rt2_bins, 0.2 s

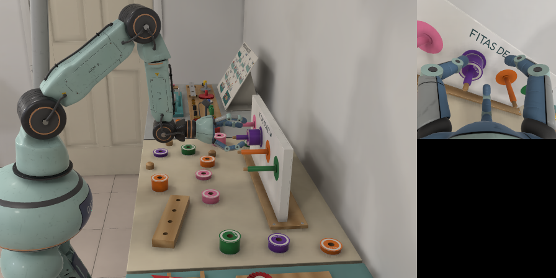R 575 140 186, 100 -2 -4, -1 -100 1, 74, tips 0 -45 146, 39 22 146, -39 23 146. Base. Camera 349 -1236 729, 8 92 -38, 100 -8 1

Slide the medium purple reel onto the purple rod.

0 122 93 157 145 137 117 122 128 128 128 128 128 128 128 128 128 128 128 128
